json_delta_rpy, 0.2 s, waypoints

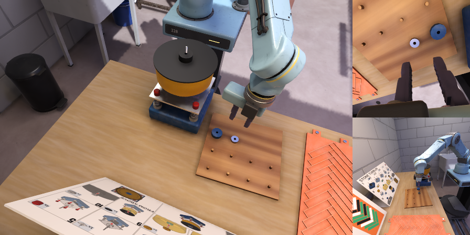R 628 330 112, 8 -2 -100, -22 -98 0, 31. Base. Camera 1016 275 605, -55 -19 -82, -37 93 3

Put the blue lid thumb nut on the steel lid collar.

{"arm": {"position": {"x": 1.6, "y": 5.3, "z": -51.0}, "rotation": {"roll": 1.0, "pitch": 3.1, "yaw": 0.0}}, "base": {"forward": 0.1, "left": 0.0, "turn_left": 0.0}}
